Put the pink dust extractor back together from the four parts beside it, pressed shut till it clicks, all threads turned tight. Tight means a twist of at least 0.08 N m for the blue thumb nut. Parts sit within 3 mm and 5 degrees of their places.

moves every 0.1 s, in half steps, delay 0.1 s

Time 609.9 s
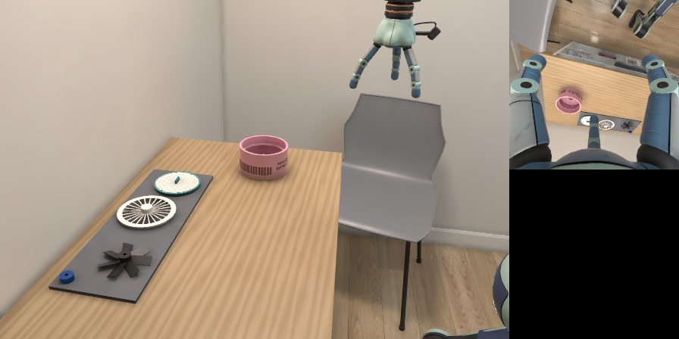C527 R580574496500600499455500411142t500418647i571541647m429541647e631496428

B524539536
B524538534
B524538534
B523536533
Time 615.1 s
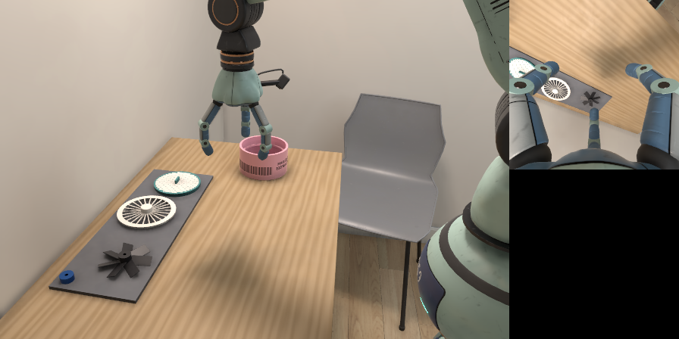C527 R491590436501600500482500402099t500438647i548528647m452528647e556477407

R404554473t500508500i490494500m510494500
R405552475t500508500i490494500m510494500
R405552475t500508500i490494500m510494500
R405554475t500509500i489494500m511494500
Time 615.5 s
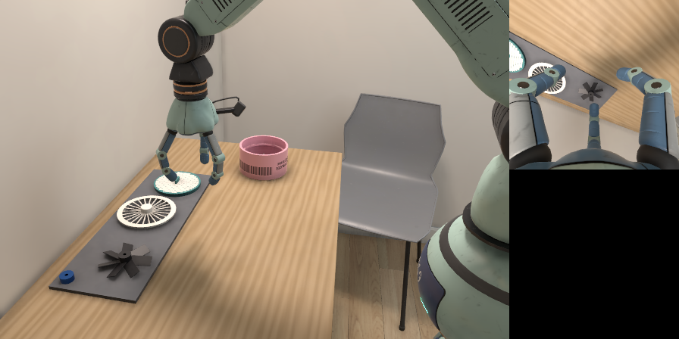C527 R471602430502600500482500402075t500448647i537521647m463521647e539491408

R408552476t500510500i489494500m511494500
R408554476t500512500i490494500m510494500
R408556476t500512500i495497500m505497500
R412566477t500512500i496498500m504498500
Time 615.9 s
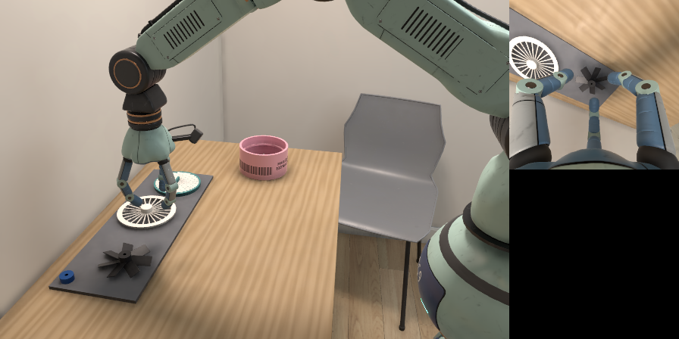C527 R451614425502600500482500402049t500461647i526515647m474515647e524510407

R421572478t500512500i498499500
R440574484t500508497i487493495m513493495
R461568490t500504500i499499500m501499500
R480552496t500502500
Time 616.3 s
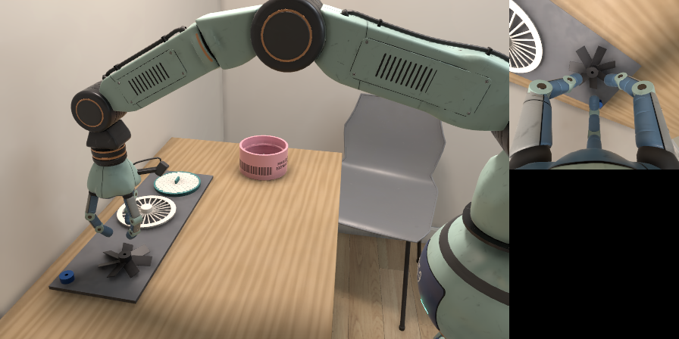C527 R439628421502600500482500402033t500472646i519511645m481512645e516527406

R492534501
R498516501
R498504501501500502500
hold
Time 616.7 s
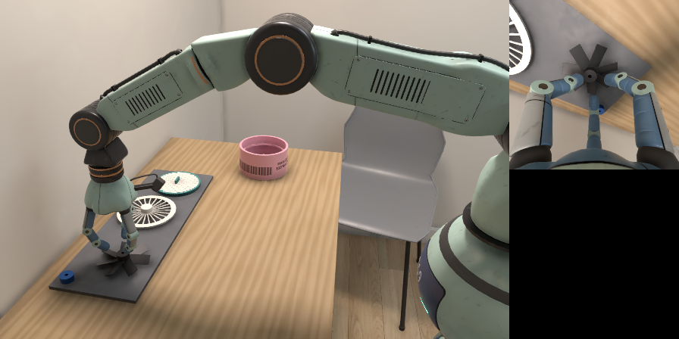C527 R437634421501600500482500402037t500473646i523513647m477513647e514535406

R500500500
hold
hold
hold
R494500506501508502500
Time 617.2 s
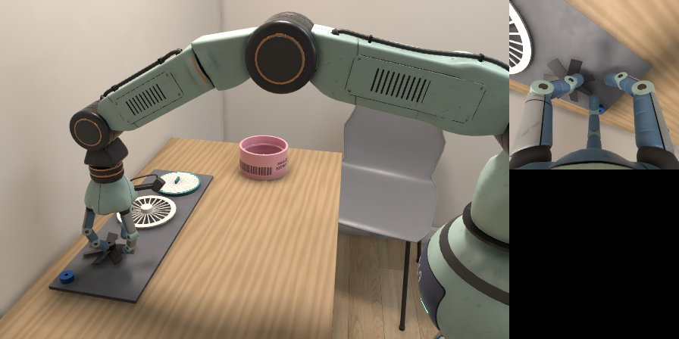C527 R437634421500600500482500402037t500473646i523513647m477513647e514535406

R488502515499518504500
R484504520499524504500
R481504525499530504500
R479506526499532504500
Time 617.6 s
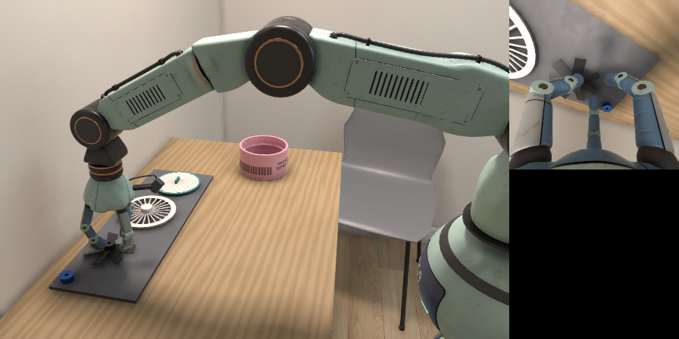C527 R434635424498600500468499405037t500473646i523513647m477513647e514539408

R479506526499532504500
R479510526500532506500
R480514523500532506500
R487520517501524504500
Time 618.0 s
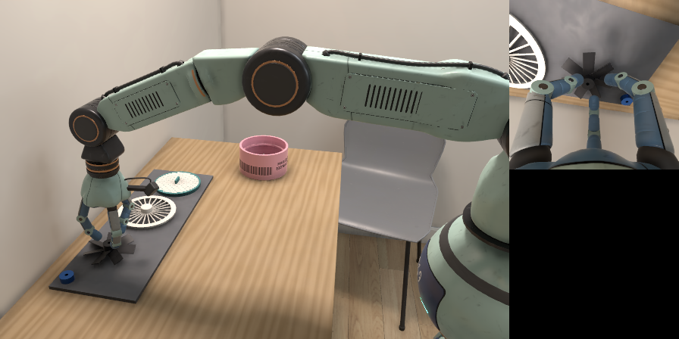C527 R430636429495600501449498414037t500473646i523513647m477513647e513546410

R492526509501516502500t500504500i495497500m505497500
R495524504501508502500
R498518501t500504500
R498508501t500504501i495498500m504498500
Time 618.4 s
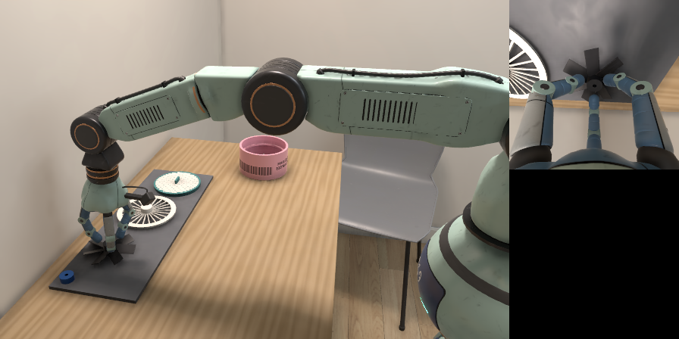C527 R428641431493600502438497422031t500476646i520512647m480512647e513554411

Rt500504500m503498500
R500502500t500501500i497499499m503498499
Rt500504497i493496496m508496496
Rt500502500i499499500m502499499
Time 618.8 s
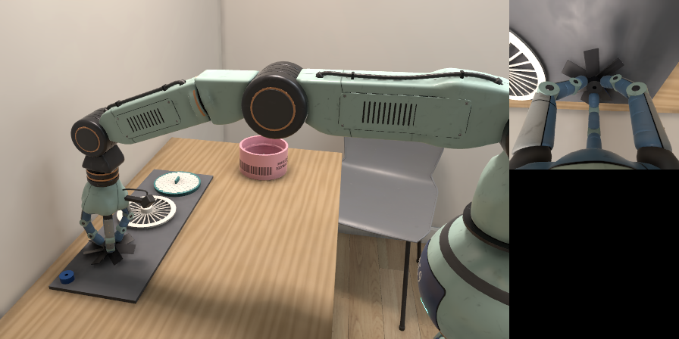C527 R428642431493600502438497422024t500480647i517510647m482510647e513555411

Rt500501500i499499500m503499499
R500498500t500505499i493497498m508497497
R500490500t500509496i487493494m514493494
R500476500m513494494
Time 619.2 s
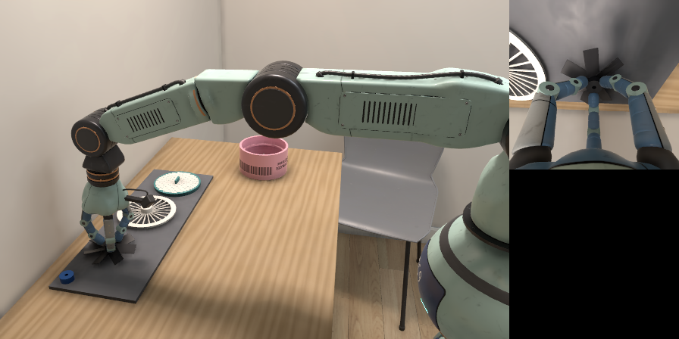C527 R428642431493600502438497422022t500481646i516509646m483509647e513554411

R506452506t500507497i489495495m511495495
R514430516t500506497i490496495m509496495
R530422534t500505498i491496496m509496496
R548428554
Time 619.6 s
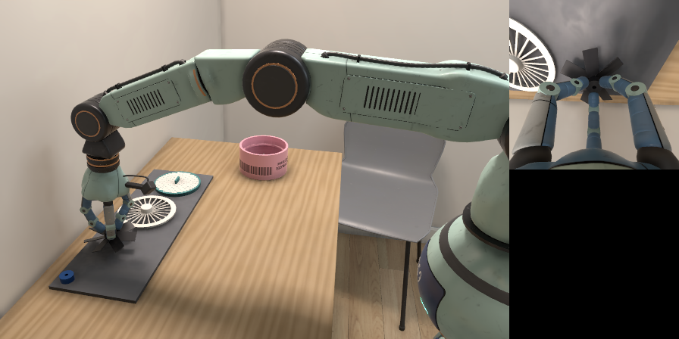C527 R430630434492600502438497422020t500482646i516509646m484508646e515538412

R562444570i490495495
R569460578
R570474582
R572484583
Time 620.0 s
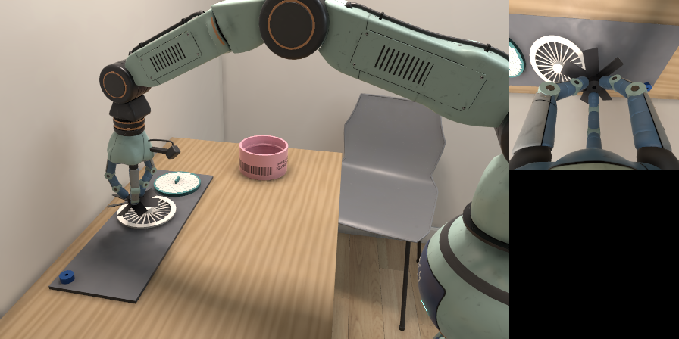C527 R441620447492600502438497422020t500482646i516509646m484508646e521524418

R572492583
R572496583
R573500585i491496496m509496496
R573500585
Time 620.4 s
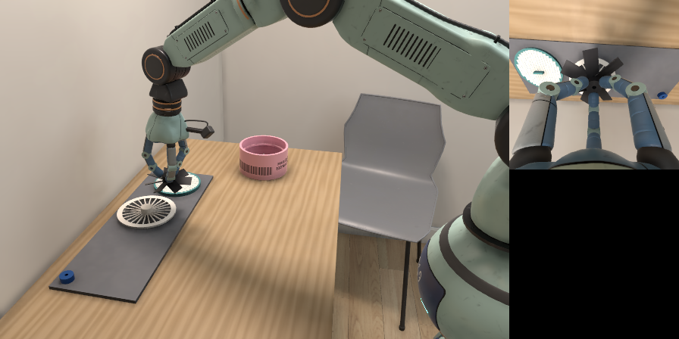C527 R459618468492600502438496422020t500482646i516509646m484508646e531514429

R572500581
R572500583
R572500583
R573500585
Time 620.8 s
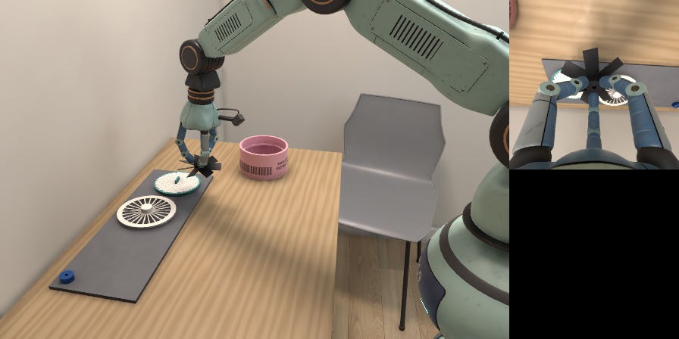C527 R474618486492600501438496422020t500482646i516509646m484508646e539512439

R576500586
R573500585
R572500583
R572500583
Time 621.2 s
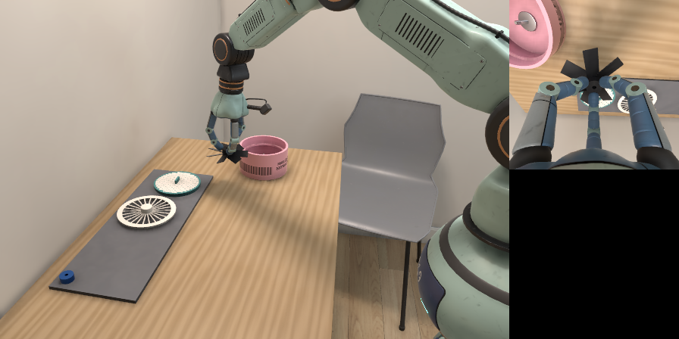C527 R488618502492600501438496422020t500482646i516509646m484508646e545512446

R572502581
R570502582
R565508575
R552512561
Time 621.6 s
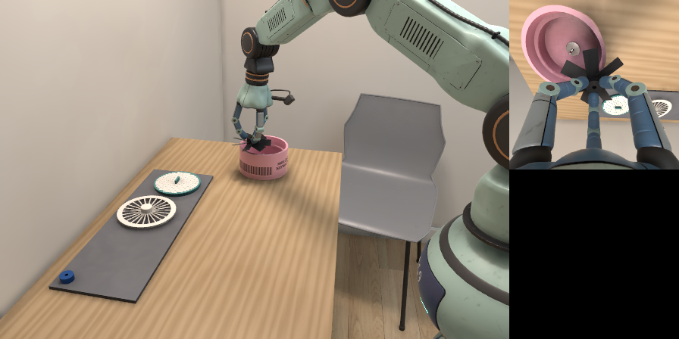C527 R506618523492600501438496422020t500482646i516509646m484508646e554518458

R534518537
R517518520
R506512506
hold
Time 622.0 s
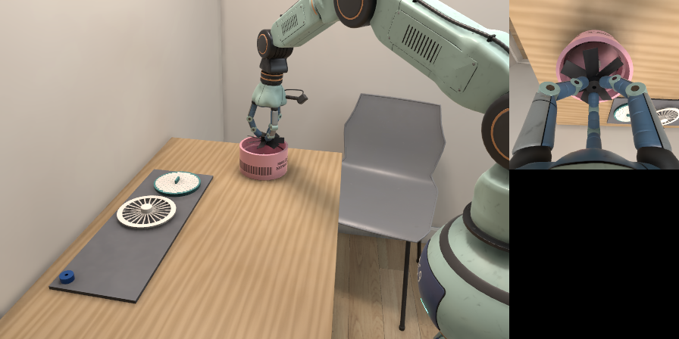C527 R512622530493600501438496422020t500482646i516509646m484508646e556522461

hold
hold
hold
R496504499m509497496
R493512498498500501500
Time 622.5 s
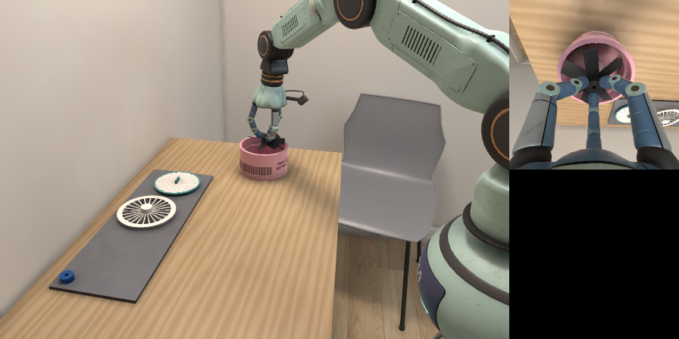C527 R512622530493600502438497422020t500482646i516509646m484508646e556522461

R493524498496500499500
R496534499
R497530499498500501500i490497495
R499520498
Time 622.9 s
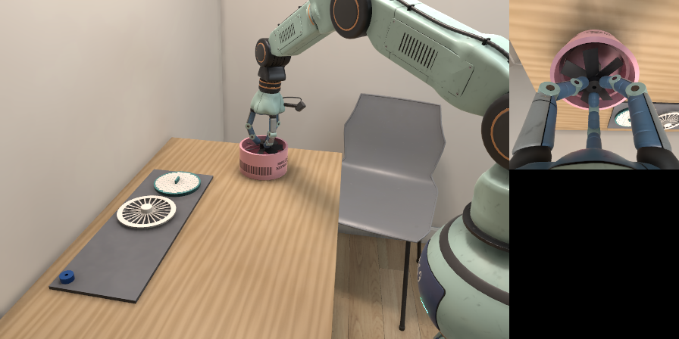C527 R511628530493600499438495422020t500482646i516509646m484509646e555527462

hold
Ri489496495
Rt500506497i489495494m510496495
Ri488495494m511496495
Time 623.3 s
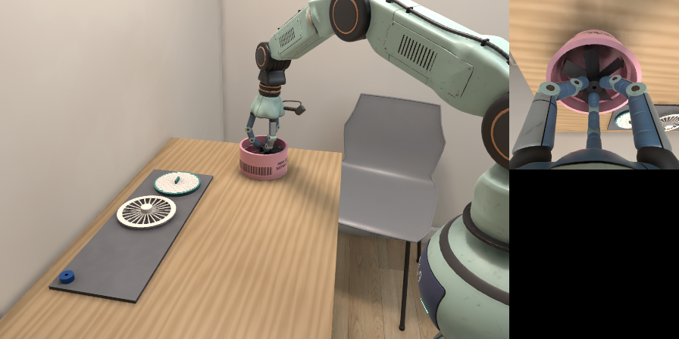C527 R511629529493600499438495422020t500482646i515509646m484509646e555528463

hold
Rt500507497i487494493m512495494
Rt500508497i486493493m514495494
Rm514495493
hold
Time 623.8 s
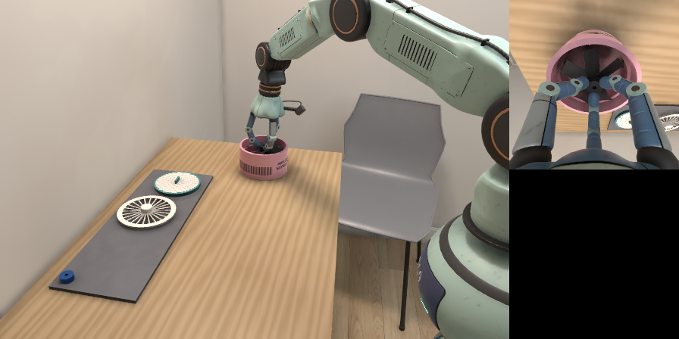C527 R511629529493600499438495422019t500482646i515509646m484509646e555528463

R500504500
R500508500i487494493m513495494
R500510500
R498510501t500506497i488494494m512496495
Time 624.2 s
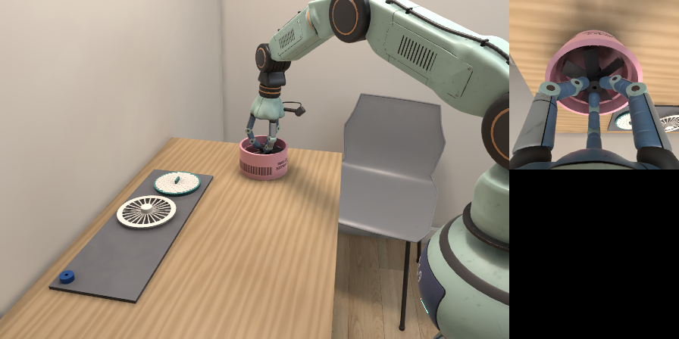C527 R511630529493600499438495422019t500483646i515509646m484509646e555529463

R498510501
R500508500i488495494m511496495
R500508500
R500510500t500505498i489495495
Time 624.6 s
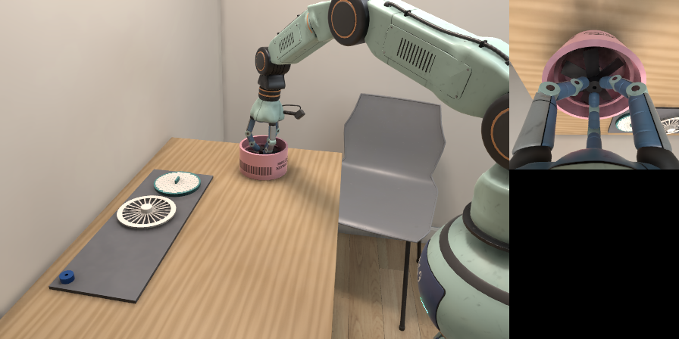C527 R511632529493600499438495422020t500482646i515509646m484509646e555530463

R500510500t500504498i490496495m509497496
R500510500
R500510500
R500510500i489495495
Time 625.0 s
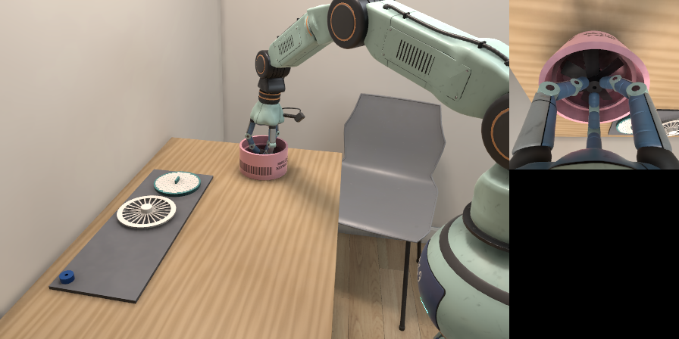C527 R511635529493600499438495422020t500482645i515509646m484509646e555532464

R500510500t500505498i488495495m511496496
R500508500
R500508500m511496495
R500510500
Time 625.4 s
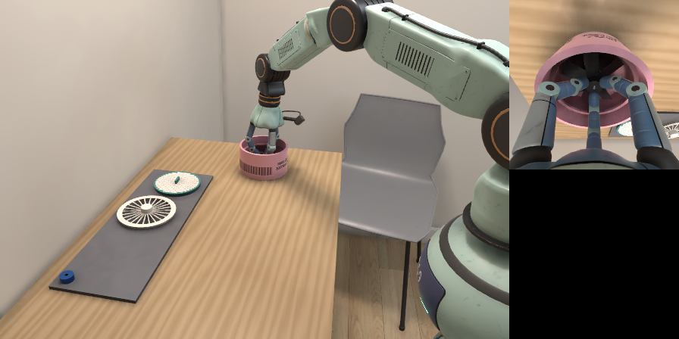C527 R511637529493600499438495422020t500482646i515509646m484509647e555533464

R500510500
R500508500i489496495m509497496
R500506500t500504499
Ri490496495
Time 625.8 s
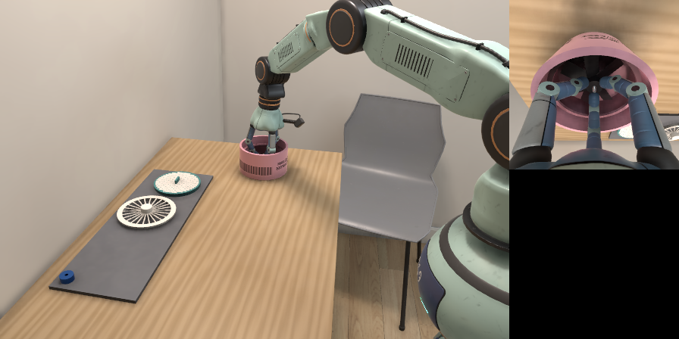C527 R511638530492600499438495422020t500482646i515509646m484509647e554535464

hold
Rt500505498i489495495m510496496
Rt500504498i491496496m508497496
R500500500t500501499i497499499m503499499
R500498500t500499500i501501500m499501500
R500492500t500497500i503502500m497502500
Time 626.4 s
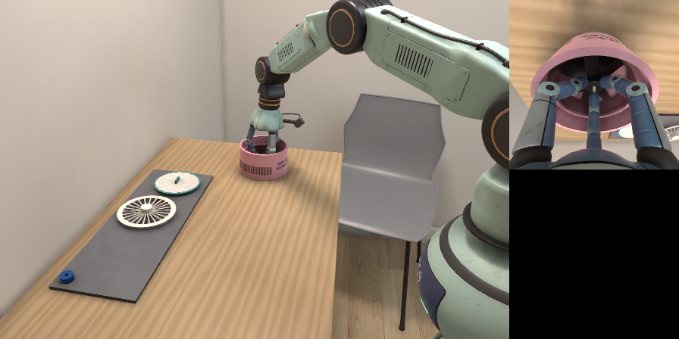C527 R511638530493600499438495422022t500481646i516509646m483509647e554534464

R500480500t500495500i504502500m496502500
R500458500t500496500m497502500
R497440497t500495500i504502500m495503500
R485426480501500502500i503502500
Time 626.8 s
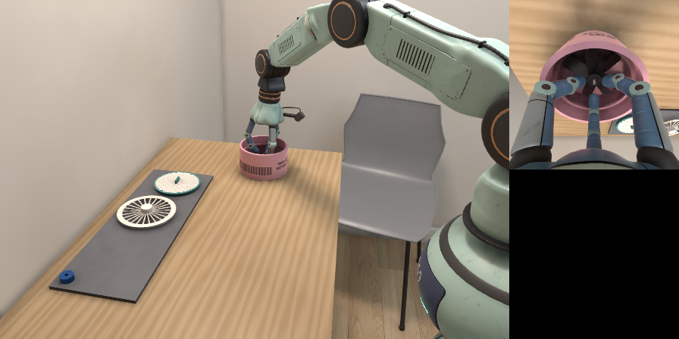C527 R510630529492600499438495422031t500476646i520511646m480511647e555529463

R467428458
R449448435499500503500t500499501m499501500
R437478420499498504500
R431496415
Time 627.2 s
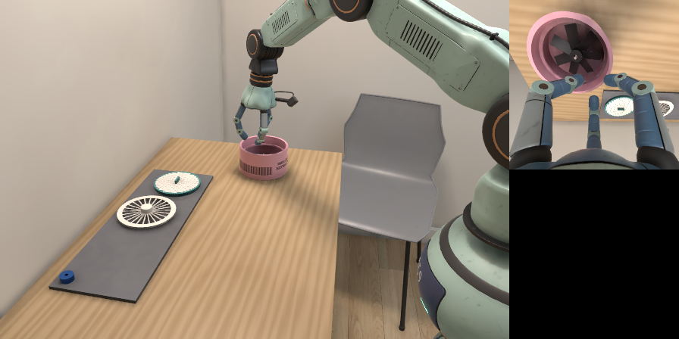C527 R501619517490599500438494422036t500474647i522513646m477513647e551516454

R428498412501498504500
R428500412
R430500412499500504500
R433500415499498504500
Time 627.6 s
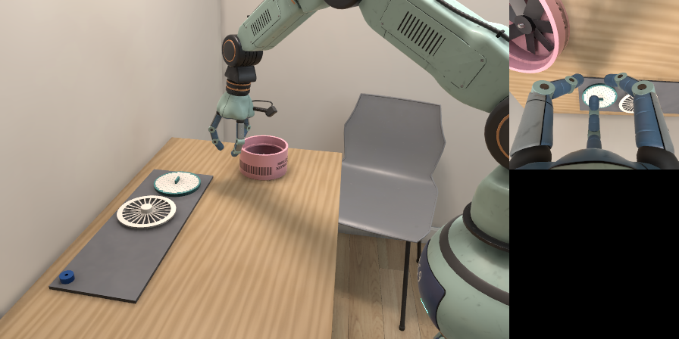C527 R487619500488599501439493421036t500474647i522513646m477513647e546512446

R431500414499498504500
R431500414499498504500
R431500414499498504500
R430500412501500504500
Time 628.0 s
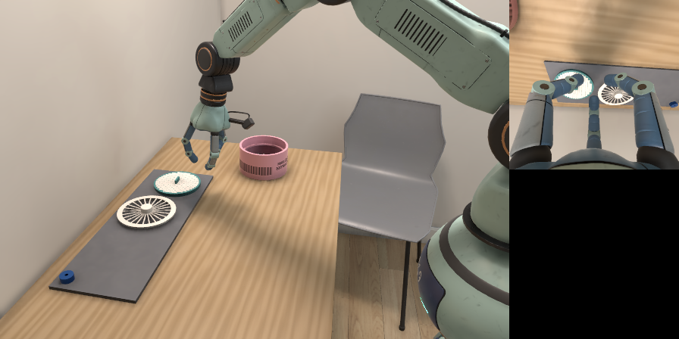C527 R470619478485599501440491420036t500474647i522513646m477513647e537509434

R431500415501500504500
R431498414499498504500
R431500414499498504500
R431500414499498504500
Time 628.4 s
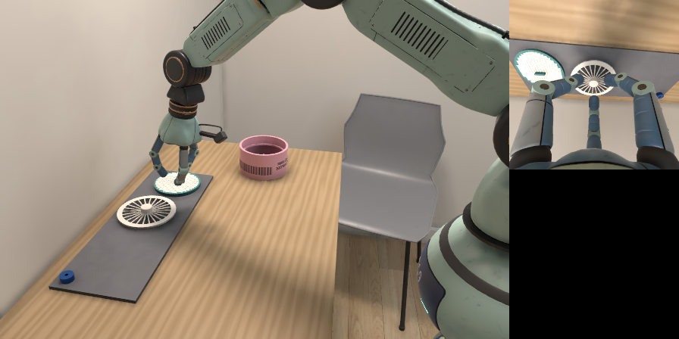C527 R456619460482598501441490420036t500474647i522513646m477513647e531510424

R430500412502498506500
R431500414
R430500412499500504500
R430500412499500504500
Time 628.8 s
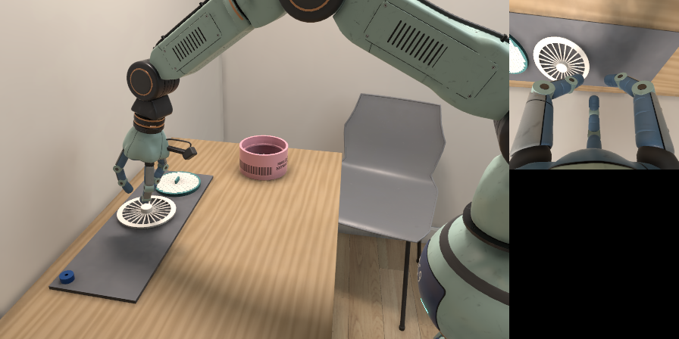C527 R440619440480598502442490419036t500474647i522513646m477513647e524514415

R431500414500498506500
R433506413
R433514413
R435528419501500502500
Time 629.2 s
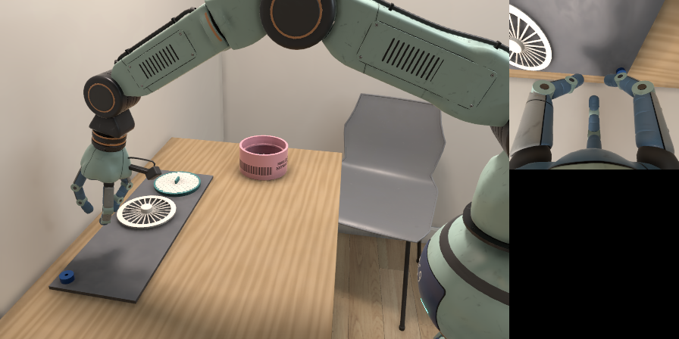C527 R426620422477597502443488419036t500474647i522513646m477513647e518523405

R438542424
R454556444
R471562463
R486552484
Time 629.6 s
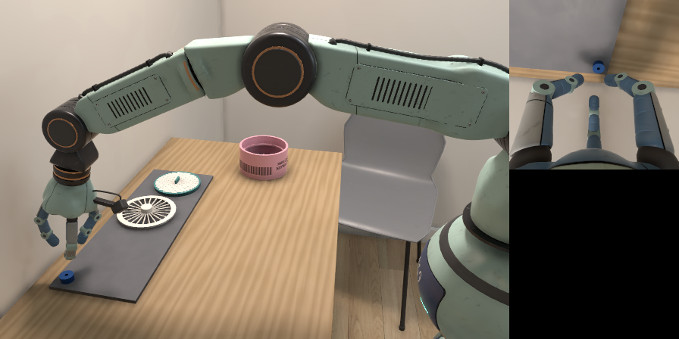C527 R416631409477597503442489419036t500474647i522513646m477513647e512542399

R496534495
R500516500
R501506502
hold
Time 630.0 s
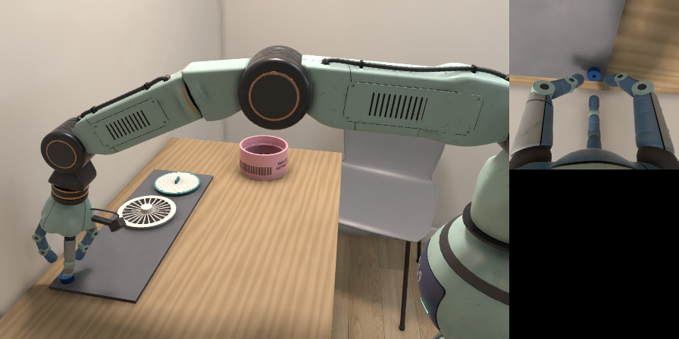C527 R415636408477597502443488419036t500474647i522513646m477513647e511546398

hold
hold
R498508501
R496518501
R494530500
